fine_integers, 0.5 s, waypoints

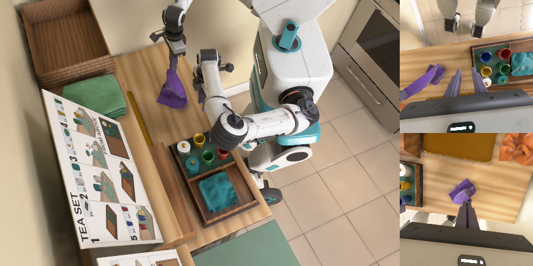R 462 -131 198, 6 3 -100, 34 -94 -1, 2. L 348 62 191, 2 1 -100, -34 94 0, 31. Base. Camera 437 776 1230, -5 -49 -87, -100 7 3
46234,-13098,19775,-30725,-5429,-1076,200,34813,6172,19053,-5321,30735,101,3099,0,0,0

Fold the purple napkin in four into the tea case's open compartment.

47586,-16512,16037,-30814,-5448,-803,0,35660,3842,15755,-5505,30556,107,3099,-1,-4,-1
